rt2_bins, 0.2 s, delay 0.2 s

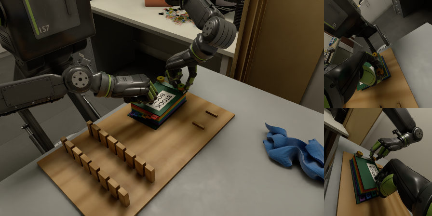R 461 36 861, 22 38 -90, 44 78 44, 0, tips 21 44 80, 17 51 125, 6 44 74, -10 40 67, -23 39 60. L 489 155 876, 0 0 -100, 99 13 0, 19, tips 13 -27 124, 25 -59 125, 6 -63 126, -10 -43 56, -22 -42 51. Base. Camera 870 -370 1314, -51 58 -64, 75 66 -1

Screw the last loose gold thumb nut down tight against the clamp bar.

0 128 128 128 128 128 128 255 128 128 128 128 128 128 128 128 128 128 128 128 128 128 128 129 128 128 128 128 180 144 129 128 128 127 124 128 128 124 128 128 129 131 128 129 130 128 128 128
